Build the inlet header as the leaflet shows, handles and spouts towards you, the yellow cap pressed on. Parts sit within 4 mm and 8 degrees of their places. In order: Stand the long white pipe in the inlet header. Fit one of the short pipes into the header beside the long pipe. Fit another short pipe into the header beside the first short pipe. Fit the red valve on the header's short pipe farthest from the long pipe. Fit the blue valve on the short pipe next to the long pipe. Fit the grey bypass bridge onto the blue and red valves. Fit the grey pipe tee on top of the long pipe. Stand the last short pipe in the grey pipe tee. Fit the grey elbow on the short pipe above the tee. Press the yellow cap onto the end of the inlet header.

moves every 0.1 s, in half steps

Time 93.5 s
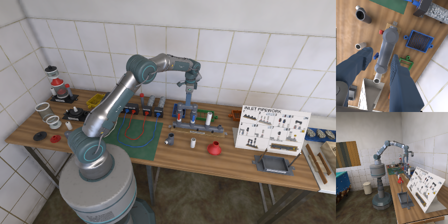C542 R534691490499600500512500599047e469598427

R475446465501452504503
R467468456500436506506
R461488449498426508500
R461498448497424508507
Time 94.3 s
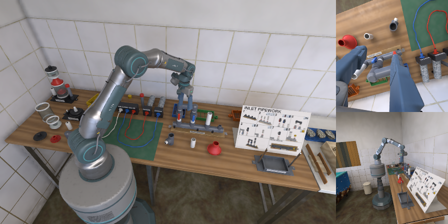C542 R520689472494600493424500565060e461584417

R461526448494424503500
R463530447494424502500
R464534447493424504500
R463538448493424503500
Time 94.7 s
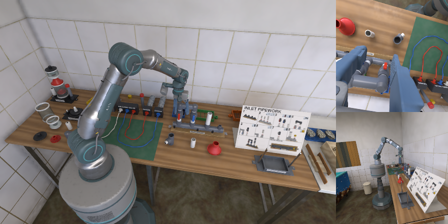C542 R514695463497599488403500524060e457580415

R462546447492424502500
R462552448494424501500
R465562449494424500500
R465574450494426499500
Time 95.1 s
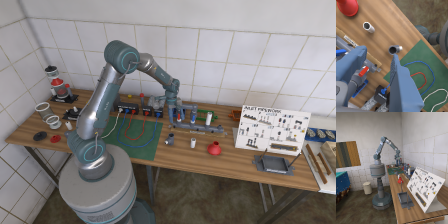C542 R506708452506598483406500465060e454577413

R468592455494434498500
R472600464495446498500
R484584476497466498500
R491556489500484500500
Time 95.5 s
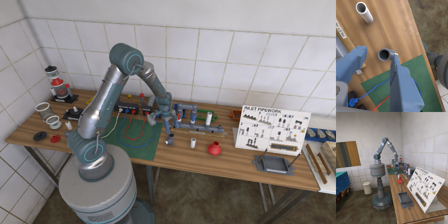C542 R502726446513598483422499437060e457582418

R498524496
R498506496
hold
hold
hold
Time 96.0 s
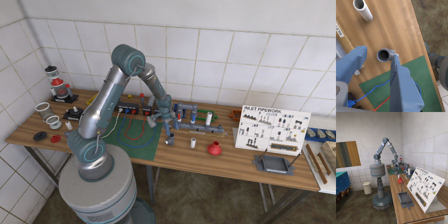C542 R502728446513598484423499437060e458584419

R498516499500498497500
R498534499500498497494
R497548497
R501546498500500500488
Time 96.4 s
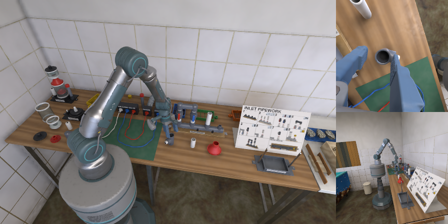C542 R502735446514598484423500436051e460587422

R501534498
R502520501
R502504501
R500500500
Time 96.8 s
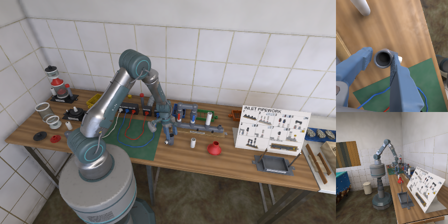C542 R502739446514598483423500436048e463591425

hold
R500498497501500498460
R500496497501500498460
R498496499500500500460
R498498499500500500460
